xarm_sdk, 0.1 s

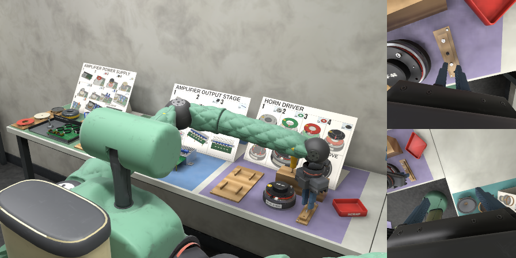R 644 -513 336, 0 0 -100, 0 -100 0, 110. L 708 -236 54, 0 0 -100, -46 -89 0, 19. Camera -435 -539 828, 75 52 -40, 57 -82 0
right.set_servo_cartesian([643.9, -512.6, 335.9, -179.9, 0.1, 0.0])
right.set_gripper_position(850)
left.set_servo_cartesian([708.3, -235.6, 54.1, -179.9, 0.0, -27.5])
left.set_gripper_position(146)

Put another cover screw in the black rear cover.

right.set_servo_cartesian([644.1, -512.5, 335.8, -179.9, 0.1, 0.1])
left.set_servo_cartesian([708.2, -235.7, 49.5, -179.9, 0.0, -27.5])
